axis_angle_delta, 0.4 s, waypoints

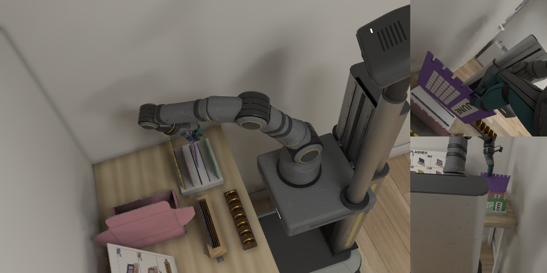R 374 -170 1050, 0 0 -100, -100 -1 0, 0, tips 13 33 104, 19 44 106, 3 44 105. Base. Camera 426 643 2195, -7 -57 -82, -95 28 -12

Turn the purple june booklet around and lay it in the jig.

position: -2.8 -0.6 3.9; rotation: 0.33 0.90 -0.27 0.2; thumb: 0.1 0.9 -0.3; index: -0.1 -0.6 -0.2; middle: 0.0 -0.2 -0.1
base: 0.0 0.0 0.0
